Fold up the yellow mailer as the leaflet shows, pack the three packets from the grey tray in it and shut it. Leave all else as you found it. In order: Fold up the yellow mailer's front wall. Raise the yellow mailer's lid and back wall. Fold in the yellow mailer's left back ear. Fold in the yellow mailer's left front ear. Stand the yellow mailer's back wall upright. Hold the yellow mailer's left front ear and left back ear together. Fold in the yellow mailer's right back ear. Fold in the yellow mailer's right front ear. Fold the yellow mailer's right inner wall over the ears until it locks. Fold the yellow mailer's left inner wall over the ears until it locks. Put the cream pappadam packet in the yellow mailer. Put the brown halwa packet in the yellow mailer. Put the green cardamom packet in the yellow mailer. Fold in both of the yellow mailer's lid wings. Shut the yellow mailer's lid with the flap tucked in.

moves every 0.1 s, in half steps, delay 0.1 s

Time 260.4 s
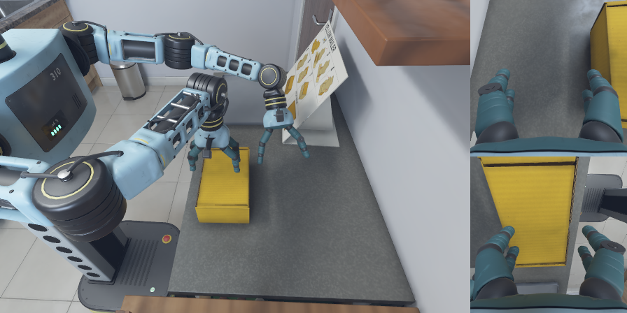C546 R483626368499600500400499505101t518441632i519558631m481558631r481441631e445572303 L530633383513578439401515499112t519566631i519434631m481434631r481566631e453586448

R487448409e476476428 L466426605523522491500
R487456402e469484424 L456438608523522494500
R488458400e465488426 L448454610519522496500
R488458400e460488427 L437470612518524498500
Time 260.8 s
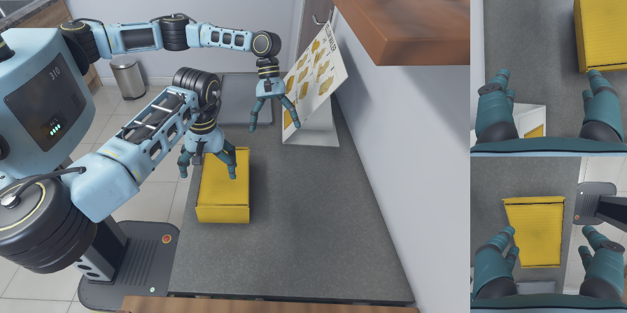C546 R481616353499600501400499505100t518442631i519558631m481559631r481442631e440567290 L524621402511585449403520513112t519566631i519434631m481434631r481566631e450578463

R487458402498500499500e460490434 L430478612514524500500
R488460400e456488437 L425484611513524502500
R488460400e452488439 L425484611513524502500
R488460400 L426486609513524502500
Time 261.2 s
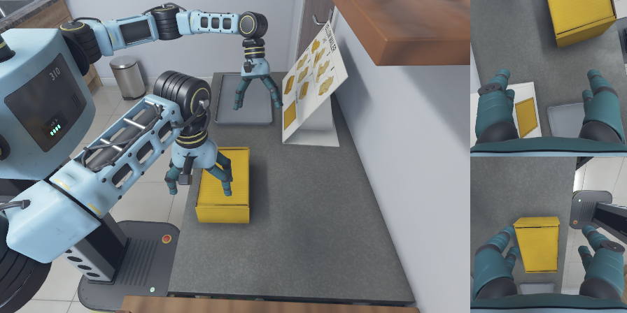C546 R479609336500600501400500505100t518442631i519558631m481559631r481442631e432565277 L513617422506589456406520528112t519566631i519434631m481434631r481566631e441575478

R488462410 L433486600512522503500
R489468423 L443488585509520504500
R491478446 L460492560507514504500
R496488471
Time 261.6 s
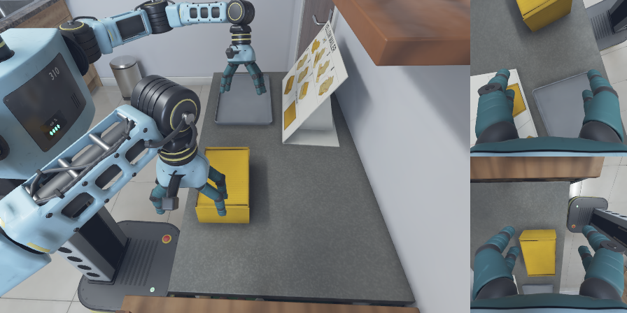C546 R477603320500600501400500505100t518442631i519558631m481559631r481442631e424564268 L502614440500592461411518541112t519566631i519434631m481434631r481566631e431574488

L491500510
hold
hold
hold
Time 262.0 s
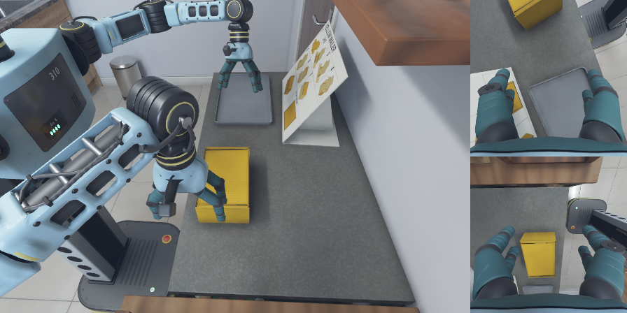C546 R477602318499600500400499505100t518442631i519558631m481559631r481442631e422564267 L500614442498593462411516543112t519566631i519434631m481434631r481566631e430574490

hold
hold
hold
hold
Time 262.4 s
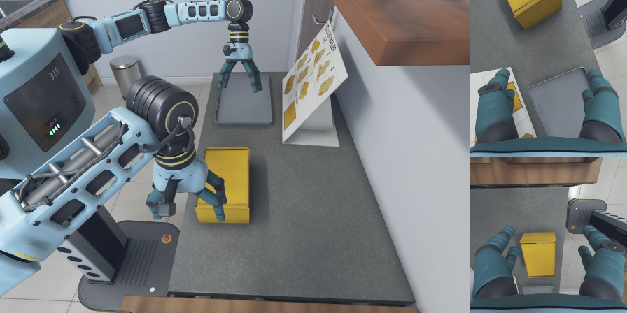C546 R477602318500600500400500505100t518442631i519558631m481559631r481442631e422563267 L500614442498593462411516543112t519566631i519434631m481434631r481566631e430574490

hold
hold
hold
hold
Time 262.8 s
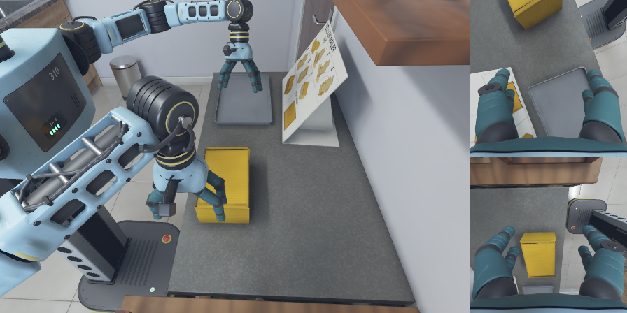C546 R477602318499600500400500505100t518442631i519558631m481559631r481442631e422563267 L500614442498593462411516543112t519566631i519434631m481434631r481566631e430574490

done
